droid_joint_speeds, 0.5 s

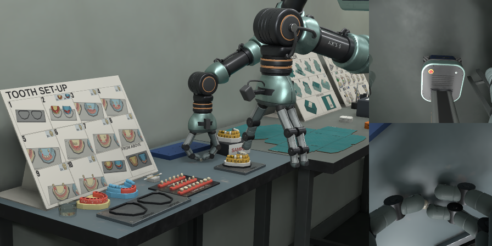R joints -22 41 85 45 -64 -172, 283 -476 825, 1 4 -100, -97 23 0, 6, tips 0 -15 130, 12 12 130, -12 3 130. L joints 31 -12 73 -11 -105 94, 572 144 1020, 0 0 -100, 0 -100 0, 126, tips 0 75 145, 12 -74 147, -12 -74 147. Torso joints 904. Base. Camera 1363 995 1293, -56 -81 -19, -83 56 2

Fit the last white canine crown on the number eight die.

[-0.18, 0.27, 0.30, 0.17, -0.03, 0.24, 0.98, 0.000, 0.000, 0.000, 0.000, 0.000, 0.000, 0.000, 0.000, 0.000, 0.00, 0.00, 0.00, 0.00, 0.00, 0.00, 0.00, 0.000, 0.000, 0.000, 0.000, 0.000, 0.000, 0.000, 0.000, 0.000, 0.000, 0.000, 0.000, 0.000]
